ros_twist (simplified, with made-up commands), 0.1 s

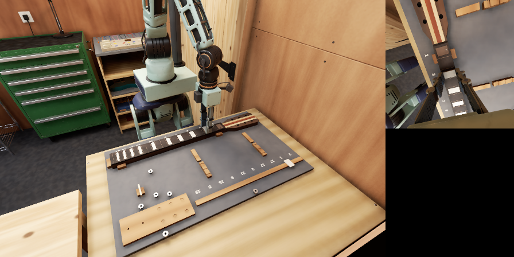R 356 68 67, 0 0 -100, 100 -6 0, 34. Base. Camera 879 -261 561, -69 35 -64, 46 89 -1

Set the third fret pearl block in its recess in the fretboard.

twist: {linear: {x: -0.005, y: 0.000, z: -0.008}, angular: {x: 0.00, y: 0.00, z: 0.00}}
gripper: {position: 0.030}
cmd_vel: {linear: {x: 0.000, y: 0.000}, angular: {z: 0.00}}
